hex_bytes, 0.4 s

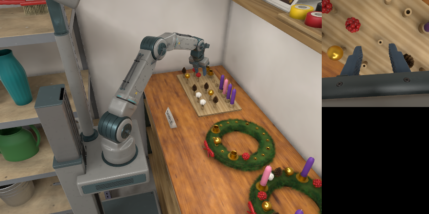R 226 785 1360, 21 94 26, 78 0 -62, 45. Base. Camera 909, -1 61 79, 100 2 0

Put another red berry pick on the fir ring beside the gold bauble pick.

95061E9568248017B197D800800800
